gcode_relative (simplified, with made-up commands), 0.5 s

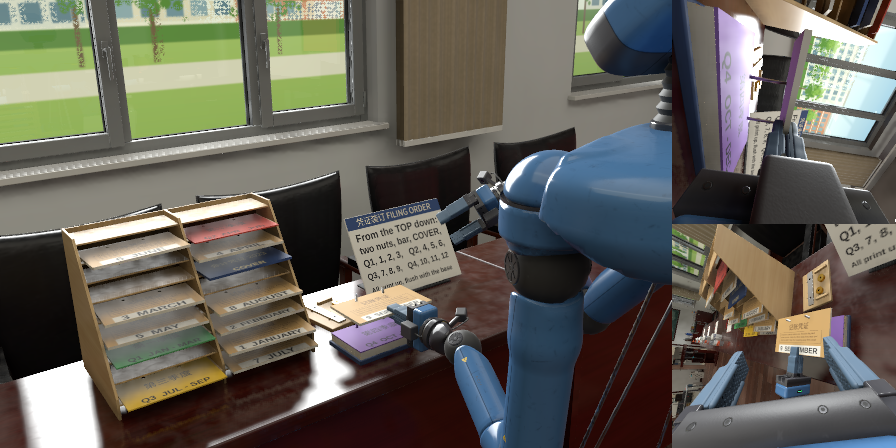R 589 -87 1031, 49 70 -51, 25 -68 -69, 94. L 605 69 859, 100 -2 0, 0 0 100, 5. Base. Camera -483 953 1509, 79 -53 -30, -57 -82 -3

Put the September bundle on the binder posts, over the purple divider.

T2 G91 G1 X1.0 Y-0.1 Z-39.8 A-0.2 B6.8 C0.1 S0.0
